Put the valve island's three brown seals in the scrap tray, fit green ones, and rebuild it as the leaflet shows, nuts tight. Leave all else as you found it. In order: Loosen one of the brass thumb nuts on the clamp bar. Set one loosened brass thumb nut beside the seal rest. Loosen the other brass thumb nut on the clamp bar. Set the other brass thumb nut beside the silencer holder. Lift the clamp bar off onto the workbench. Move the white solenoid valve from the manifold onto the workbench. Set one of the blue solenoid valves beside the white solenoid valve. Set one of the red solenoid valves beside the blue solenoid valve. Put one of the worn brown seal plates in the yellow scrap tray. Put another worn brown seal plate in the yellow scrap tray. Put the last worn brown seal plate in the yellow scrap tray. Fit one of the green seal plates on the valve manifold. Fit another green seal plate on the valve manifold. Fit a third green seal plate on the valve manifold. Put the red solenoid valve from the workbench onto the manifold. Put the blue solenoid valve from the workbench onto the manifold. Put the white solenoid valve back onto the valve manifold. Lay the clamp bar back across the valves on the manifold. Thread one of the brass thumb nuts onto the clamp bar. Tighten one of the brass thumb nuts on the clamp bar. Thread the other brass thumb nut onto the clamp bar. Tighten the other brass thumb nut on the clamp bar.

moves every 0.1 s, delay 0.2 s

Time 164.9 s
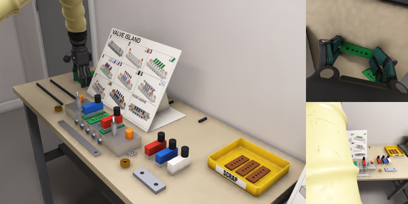C525 R420634586501600500446501584081e430503491

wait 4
R499486500
R499472498
R497463484500505500500
R495465469500511500500
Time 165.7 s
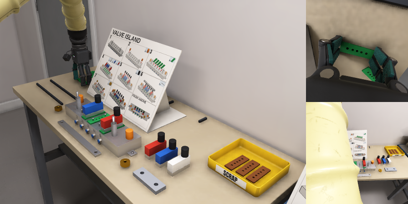C525 R420628586501600500446500584081e430499489

R499471458500514500500
R504478451499516500500
R511482449499518501500
R517483450499520501500
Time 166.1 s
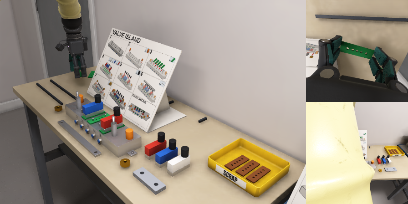C525 R420615569501600501464500593081e428482476

R521482450499520500500
R523482451499519500500
R523483451499519500500
R524484451499518500500
